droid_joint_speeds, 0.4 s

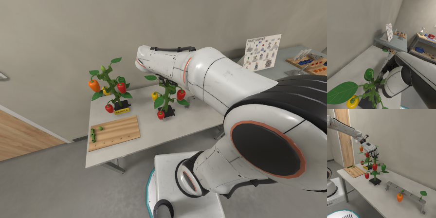R joints -25 -6 116 -68 76 101, 568 70 350, 33 7 -94, 31 -95 3, 16, tips 21 40 177, 21 94 178, 10 62 94, -15 59 83, -31 57 76. Torso joints 463. Base. Camera 15 150 801, 60 -6 -80, -9 -100 0

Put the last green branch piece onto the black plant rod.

[-0.03, -0.23, 0.04, -0.01, 0.18, -0.19, 0.77, 0.000, -0.026, 0.000, 0.001, 0.023, 0.000, 0.000, -0.002, 0.019, 0.001, -0.005, 0.017, 0.001, -0.002, 0.014, 0.000, 0.000, 0.000, 0.000]
